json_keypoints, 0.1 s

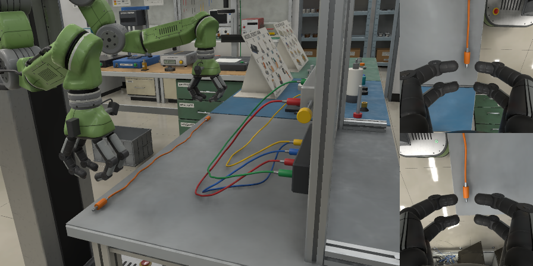R 361 -317 72, 0 0 -100, 100 0 0, 22, tips 18 -19 131, 18 19 131, -18 19 131, -18 -19 131. L 360 299 71, 0 0 -100, -100 -1 0, 22, tips 18 19 130, 18 -19 130, -18 -19 131, -18 19 130. Base. Camera 829 -853 395, -38 86 -33, 92 39 -5
{"right": {"points": [361.1, -317.0, 191.8, 339.9, -317.4, 71.8, 382.3, -317.4, 71.8], "thumb": [18.2, -19.0, 131.0], "index": [18.4, 19.4, 130.9], "middle": [-18.4, 19.2, 131.0], "ring": [-18.4, -19.0, 130.8]}, "left": {"points": [359.3, 298.8, 190.7, 338.5, 299.0, 70.7, 380.6, 299.2, 70.8], "thumb": [18.2, 18.7, 130.4], "index": [18.4, -19.3, 130.4], "middle": [-18.4, -19.2, 130.8], "ring": [-18.4, 19.2, 130.4]}, "base": [0.0, 0.0, 0.000]}

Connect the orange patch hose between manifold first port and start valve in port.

{"right": {"points": [362.9, -313.5, 183.9, 341.6, -313.9, 64.0, 384.2, -313.9, 63.9], "index": [18.4, 19.2, 130.8], "middle": [-18.4, 19.6, 130.9], "ring": [-18.4, -18.9, 130.9]}, "left": {"points": [360.9, 295.1, 182.9, 340.1, 295.3, 62.9, 382.3, 295.5, 63.0], "thumb": [17.9, 19.2, 130.3], "index": [18.4, -19.6, 130.0], "middle": [-18.4, -19.1, 130.9], "ring": [-18.4, 19.6, 130.2]}, "base": [0.3, 0.0, 0.000]}
